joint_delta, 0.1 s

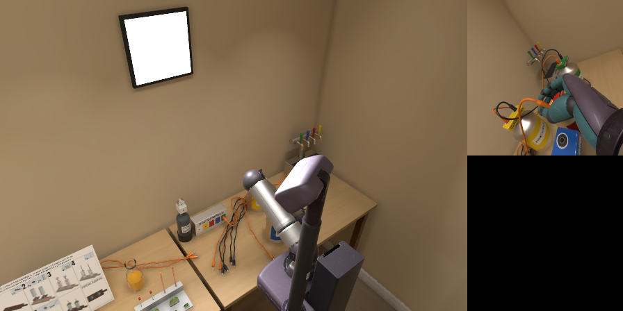R joints 0 67 -46 126 4 -75 119, 482 -313 1068, 96 1 -29, 3 -100 6, 9, tips 14 34 124, 24 58 125, 6 58 125, -10 43 56, -22 42 51. Torso joints 815. Base. Camera -434 683 2266, 67 -47 -58, -57 -82 0

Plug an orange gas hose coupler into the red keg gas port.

R593582557388573403546491t504529487i497487495m499487494r500500500l501499500 T501 B500500500
